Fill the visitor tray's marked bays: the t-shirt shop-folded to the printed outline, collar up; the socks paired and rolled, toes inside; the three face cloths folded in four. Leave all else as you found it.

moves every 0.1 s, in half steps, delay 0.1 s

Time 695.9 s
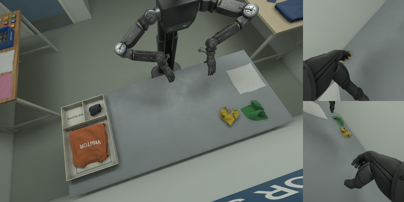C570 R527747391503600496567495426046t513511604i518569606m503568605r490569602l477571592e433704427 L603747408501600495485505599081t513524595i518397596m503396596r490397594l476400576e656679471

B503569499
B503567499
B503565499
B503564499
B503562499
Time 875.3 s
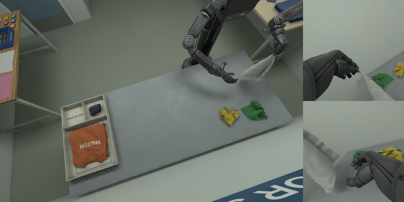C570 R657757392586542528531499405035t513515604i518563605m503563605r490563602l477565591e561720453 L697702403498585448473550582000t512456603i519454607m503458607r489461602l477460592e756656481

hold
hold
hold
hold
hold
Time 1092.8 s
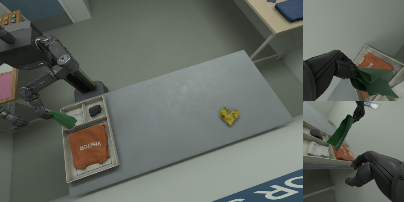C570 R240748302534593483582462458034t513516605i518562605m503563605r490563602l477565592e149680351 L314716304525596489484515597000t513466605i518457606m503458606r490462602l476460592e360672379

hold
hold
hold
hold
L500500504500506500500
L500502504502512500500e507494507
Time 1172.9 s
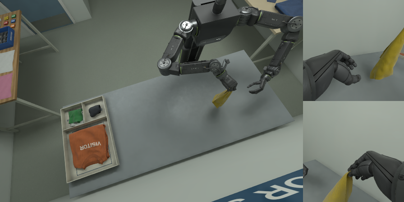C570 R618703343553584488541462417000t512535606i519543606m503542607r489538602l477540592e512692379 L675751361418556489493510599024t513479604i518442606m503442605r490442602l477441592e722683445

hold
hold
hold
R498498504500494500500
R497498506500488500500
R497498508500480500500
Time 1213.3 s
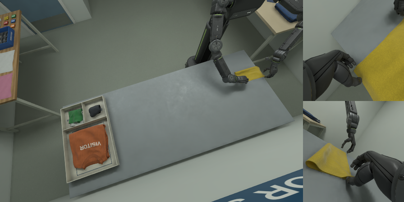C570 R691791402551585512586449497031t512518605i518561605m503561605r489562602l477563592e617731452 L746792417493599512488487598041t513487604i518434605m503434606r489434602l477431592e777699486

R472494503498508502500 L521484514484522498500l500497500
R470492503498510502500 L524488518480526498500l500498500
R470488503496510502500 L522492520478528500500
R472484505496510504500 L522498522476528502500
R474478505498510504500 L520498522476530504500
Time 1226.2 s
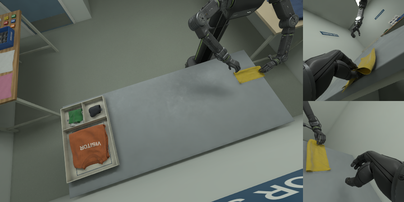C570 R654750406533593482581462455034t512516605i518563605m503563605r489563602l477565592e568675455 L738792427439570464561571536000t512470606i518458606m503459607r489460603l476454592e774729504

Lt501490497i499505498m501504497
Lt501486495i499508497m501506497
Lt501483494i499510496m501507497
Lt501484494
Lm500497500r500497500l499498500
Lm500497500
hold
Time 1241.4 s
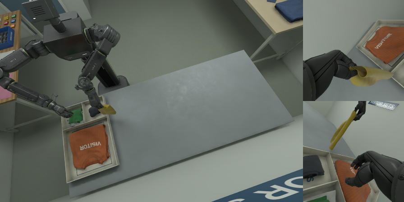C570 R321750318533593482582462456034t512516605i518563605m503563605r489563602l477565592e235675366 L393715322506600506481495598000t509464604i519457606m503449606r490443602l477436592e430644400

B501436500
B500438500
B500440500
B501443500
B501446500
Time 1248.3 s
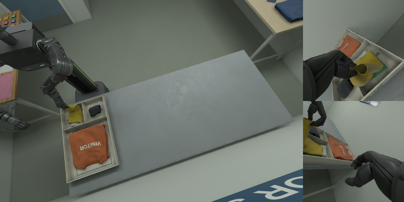C570 R243750298533593482582462456034t512516605i518563605m503563605r489563602l477565592e157675345 L305759338511599509476494597000t509463604i519457606m503449606r490443602l477436592e355669369

L496528517
L497516510
hold
L500500504
hold
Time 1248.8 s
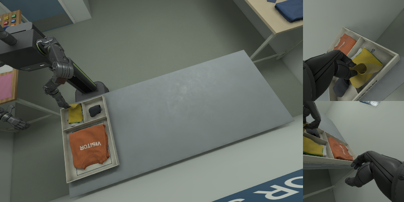C570 R243750298533593482582462456034t512516605i518563605m503563605r489563602l477565592e157675345 L303764341512599510478493597000t509463604i519457606m503449606r490443602l477436592e353673367

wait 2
L503498494502500498500
L505496487506502497500
L508494477510504495500
L511496471512504495500e487480495
L515498464513502493500
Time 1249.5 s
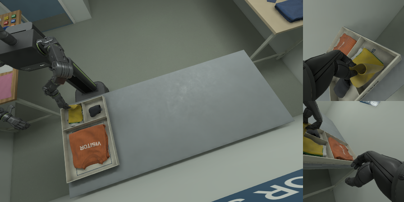C570 R243750298533593482582462456034t512516605i518563605m503563605r489563602l477565592e157675345 L304764339513598513479490597000t509463604i519457606m503449606r490443602l477436592e353672367

L514502460515500492500
L514508458515500492500e489510491
L514514458515500492500e493530491
L514520460516500494500
L514522462514500495500
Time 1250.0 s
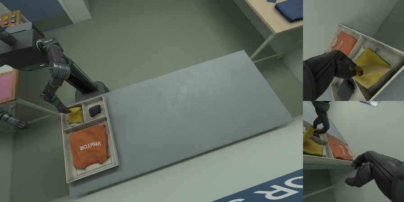C570 R243750298533593482582462456034t512516605i518563605m503563605r489563602l477565592e157675345 L307765330519595524479480596000t509463604i519457606m503449606r490443602l477436592e350672365

L513522467512500497500
L511522473510500497500
L508520477508498497500
L506516483e491524493
Le500520498
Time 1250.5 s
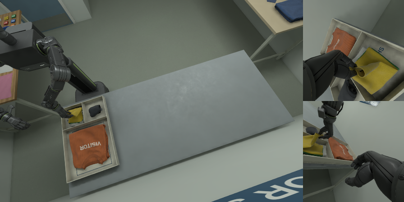C570 R243750298533593482582462456034t512516605i518563605m503563605r489563602l477565592e157675345 L310770323522592533478472593000t509463604i519457606m503449606r490443602l477436592e347677363

L504504498500500500500
hold
hold
hold
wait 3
L502502500502500502500
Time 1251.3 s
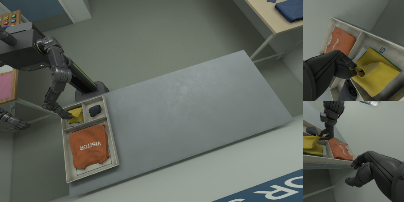C570 R243750298533593482582462456034t512516605i518563605m503563605r489563602l477565592e157675345 L310771322522591534477471593000t509463604i519457606m503449606r490443602l477436592e347679363

L502504496
L501510490504500504500
L499514486505500506500
L498518482507502505500
L500520482507502507500e495528494
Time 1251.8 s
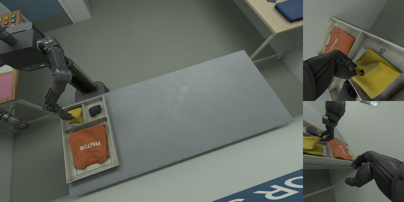C570 R243750298533593482582462456034t512516605i518563605m503563605r489563602l477565592e157675345 L310773320520591536478468592000t509463604i519457606m503449606r490443602l477436592e347681362

L500522482507502507500e500536500
L500522484507500507500e502542502
L500520484505502508500e498534500
L499518486505502508500
L499516488503502506500
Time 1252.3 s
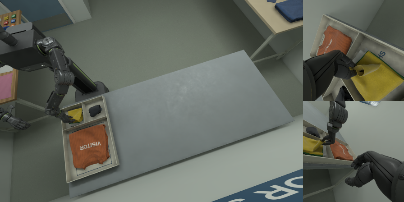C570 R243750298533593482582462456034t512516605i518563605m503563605r489563602l477565592e157675345 L310778316516590541481462590000t509463604i519457606m503449606r490443602l477436592e346688362

L499514492503500506500
L500508496
hold
hold
hold
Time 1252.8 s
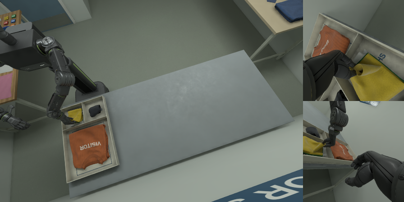C570 R243750298533593482582462456034t512516605i518563605m503563605r489563602l477565592e157675345 L309781314513589543482459590000t509463604i519457606m503449606r490443602l477436592e345690362

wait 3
L500498502500502498500t504505501i498501499m500504500r500508500l500512500
L500498502502502496500t505514501i499486499m501498499r500503500l500509500
L500498500501504494500t506522500i498479498m501491499r500496500l500501499
L498498500501504492500t505523499i498476496m500488499r500491500l500493499
L498500500501504492500t500510500i499490500m500492500
L498500500t498501500i501499501
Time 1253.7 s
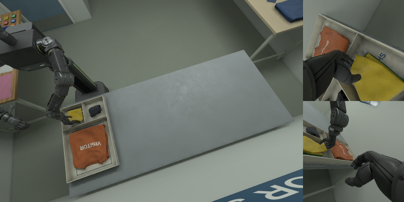C570 R243750298533593482582462456034t512516605i518563605m503563605r489563602l477565592e157675345 L309781313517589543483459590028t515482604i517439604m504442605r490442603l477440592e344690361

L500500500502502496500t498496500i501504502
L500498502t499497500i501503501
hold
hold
hold
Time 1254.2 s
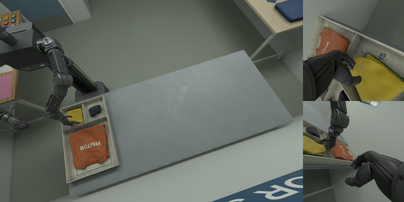C570 R243750298533593482582462456034t512516605i518563605m503563605r489563602l477565592e157675345 L309781313520588544483459590031t513483604i518439605m504439605r490439603l476437591e342690360

L504496498492498503500
L505492493486498503500
L509486487480496506500
L511480485475496509500
L515468485471496511500
L515458488469498513500
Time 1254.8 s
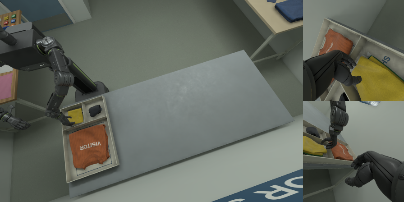C570 R243750298533593482582462456034t512516605i518563605m503563605r489563602l477565592e157675345 L310779311517592535482468593031t513483604i518439605m504439605r490439603l476437591e345689361

L516446494469500513500e547468526
L516442500469500511500
L517438506471502509500
L517440510473504507500
L517442512475506507500
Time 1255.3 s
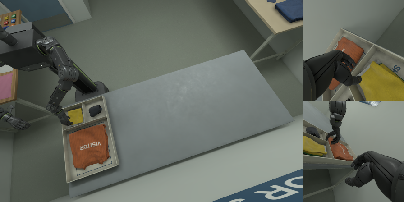C570 R243750298533593482582462456034t512516605i518563605m503563605r489563602l477565592e157675345 L313768308508599512483489598031t513483604i518439605m504439605r490439603l476437591e356683368

L519442512474506505500
L522442516474506505500e543482544
L524444518474504505500e543482546
L524448520476504504500
L522452518478504504500
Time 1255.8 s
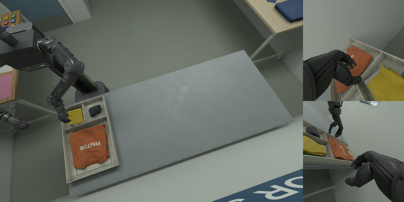C570 R243750298533593482582462456034t512516605i518563605m503563605r489563602l477565592e157675345 L317755310505600492488508599031t513483604i518439605m504439605r490439603l476437591e366678378

L518464518484504504500
L515472515486504501500
L509482509492502501500
hold
hold
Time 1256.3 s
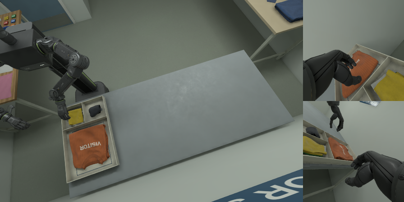C570 R244750298533593482582462456034t512516605i518563605m503563605r489563602l477565592e157675345 L321747313502598479490521597031t513483604i518439605m504439605r490439603l476437591e373678387

hold
R498496502t500498500i500502500m500502500r500502500l500502500 L505496510498500500500t500503500i500497500m500496500r500496500l501496500
R496494502t500492500i500508500m500508500r500508500l500508500 L512492515496500500500t500509500i500491500m500491500r500491500l501492500
R494490503t500487500i500513500m500513500r500513500l500512499 L518486524494500499500t500514500i500486500m500486500r500487500l501489500
R494486503498502498500t500483500i500517500m500516500r500516500l500514497 L523480530494502499500t500517500i500483500m500483500r500484500l500487498
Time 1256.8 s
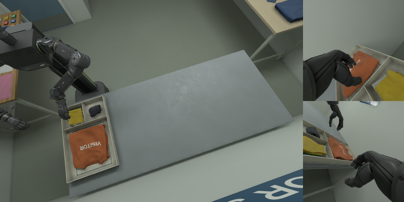C570 R243749297533593482582462456043t512512605i518567606m503567605r489568602l476570592e157675346 L322746314502598478490522597041t513487604i518434605m504434605r489433603l477431592e374678388

R492484503t501482499i500516500m500517500r500518500l500514495 L526478536492502499500t500518500i500484500m500482500r500482499l500487496
R490484501t501485498i500511499m500515500r500512500l500511495 L530476537490502499500t500516499i500485499m500485500r500485499l500489495
R488484501500500498500i500508499r500508500 L530476539490502499500r500490499l500493497
R488484501r500504500l500503498 L530474541490502501500r500495500
R488484501500502498500 L530474541490502501500
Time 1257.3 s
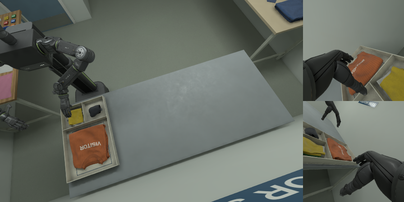C570 R241746297534592481581461456081t513490603i518587605m503589605r489588603l476587586e154675348 L328741321503596471492529595081t513510603i518411604m503411605r489411602l477414587e380678399

R488484501498502498500 L530474539490502499500m500499500l499498499
R490484501 L530476537490502499500
R492486501 L527478533492502499500
R492488503500500498500 L523482528494502499500
R494490503 L516486523494502499500
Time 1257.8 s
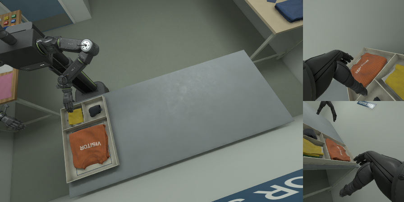C570 R239743297535592480580460456081t513490603i518589604m503590605r489590603l476588585e150677351 L334737328502594465493535593081t513511603i518411604m503410605r489410602l476412586e384680415

L510490515
L503494508498500500500
hold
hold
L500500502
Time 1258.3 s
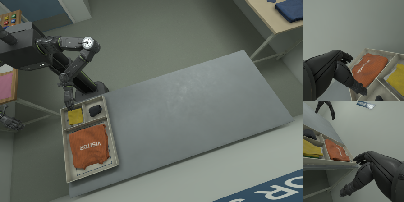C570 R238742297536591481580459456081t513489603i518589604m503590605r489590603l476588585e149678353 L336735331503593462494538592081t513511603i518411604m503410605r489410602l476412586e385681420

hold
hold
hold
hold
hold
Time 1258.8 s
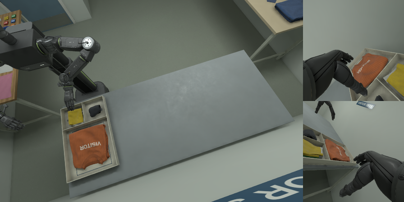C570 R238742297536591481580459456081t513489603i518589604m503590605r489590603l476588585e149678353 L336735331503593462494538592081t513511603i518411604m503410605r489410602l476412586e385681421

hold
hold
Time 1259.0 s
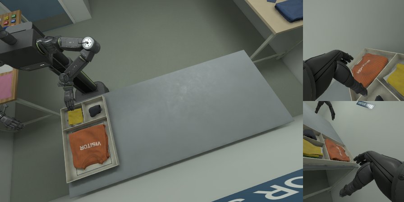C570 R238742297536591481580459456081t513489603i518589604m503590605r489590603l476588585e149678353 L336735331503593462494538592081t513511603i518411604m503410605r489410602l476412586e385681421

hold
hold
hold
hold
hold
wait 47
done
